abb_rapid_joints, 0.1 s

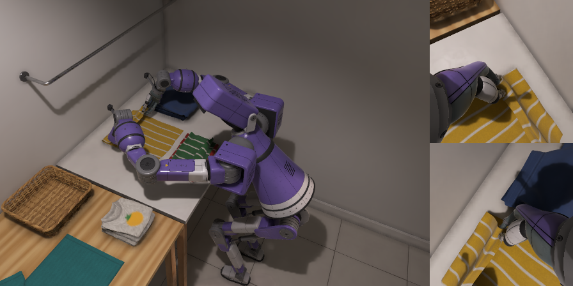R joints 122 31 -73 74 73 -80 130, 703 -99 892, 28 71 -65, 27 -71 -65, 0, tips 14 51 120, 23 56 126, 4 54 124, -13 49 122. L joints 124 34 -77 76 76 -78 130, 697 114 892, 28 -71 -65, -27 -71 65, 0, tips 16 -50 120, 20 -59 126, 4 -55 123, -13 -52 122. Torso joints 267. Base. Camera -191 1063 2032, 27 -67 -69, -90 -42 5
T_ROB_R: MoveAbsJ [121.7,30.7,-73.2,73.6,73.2,-80.3,129.9], vmax, fine, tool0;
T_ROB_R: g_MoveTo 0.0;
T_ROB_R: Set_thumb [14.4,51.3,120.0];
T_ROB_R: Set_index [22.5,55.7,126.1];
T_ROB_R: Set_middle [3.8,54.2,124.5];
T_ROB_R: Set_ring [-12.8,48.9,122.0];
T_ROB_L: MoveAbsJ [123.8,33.8,-76.9,75.8,76.4,-78.5,130.2], vmax, fine, tool0;
T_ROB_L: g_MoveTo 0.0;
T_ROB_L: Set_thumb [16.2,-50.3,120.3];
T_ROB_L: Set_index [20.5,-59.2,126.0];
T_ROB_L: Set_middle [4.3,-54.5,123.2];
T_ROB_L: Set_ring [-12.6,-52.0,121.7];
Set_torso [266.8];
Set_base [0.0,0.0,0.0];

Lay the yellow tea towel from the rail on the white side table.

T_ROB_R: MoveAbsJ [121.9,30.4,-73.2,73.4,74.8,-83.1,130.0], vmax, fine, tool0;
T_ROB_R: g_MoveTo 0.3;
T_ROB_R: Set_thumb [19.2,73.3,107.1];
T_ROB_R: Set_index [19.2,33.2,115.5];
T_ROB_R: Set_middle [5.0,45.9,120.4];
T_ROB_R: Set_ring [-12.8,48.8,122.0];
T_ROB_L: MoveAbsJ [123.9,33.4,-77.0,75.5,78.0,-81.4,130.2], vmax, fine, tool0;
T_ROB_L: Set_thumb [19.6,-72.4,107.1];
T_ROB_L: Set_index [19.7,-35.6,115.4];
T_ROB_L: Set_middle [4.2,-48.4,119.8];
T_ROB_L: Set_ring [-12.6,-52.8,121.7];
Set_base [0.1,-0.1,0.0];
